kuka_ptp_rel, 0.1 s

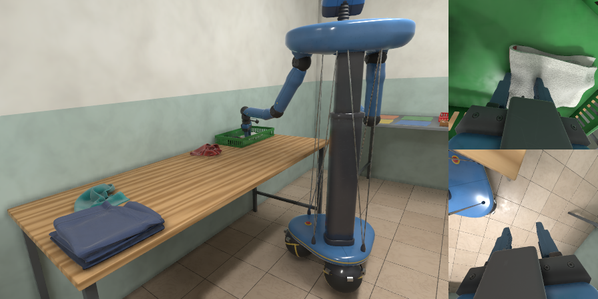R joints -7 -8 123 1 -107 -82, 401 -171 91, 15 4 -99, 99 -1 15, 50. L joints 44 26 67 11 -88 24, 492 554 26, 20 -8 -98, 91 -36 21, 46. Torso joints 709. Base. Camera -1682 547 505, 96 9 -26, 8 -100 -5

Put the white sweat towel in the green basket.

L: PTP_REL {A1 -0.16, A2 0.06, A3 -0.08, A4 -0.06, A5 0.04, A6 0.16}
L: GRIP(36.5)
